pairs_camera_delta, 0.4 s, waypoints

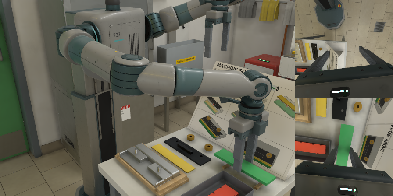R 297 202 864, 2 92 39, 80 -25 55, 47. L 287 -196 1162, 2 92 39, 66 -31 68, 128. Base. Camera 579, -2 -92 -39

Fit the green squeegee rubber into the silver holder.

R: position x=-164 y=-30 z=-7 rotation rx=+0.2 ry=+0.0 rz=+0.1 grip=-10 | L: position x=-1 y=+0 z=+0 rotation rx=+0.1 ry=+0.0 rz=+0.0 | base forward=+0 left=+0 turn_left=+0.0
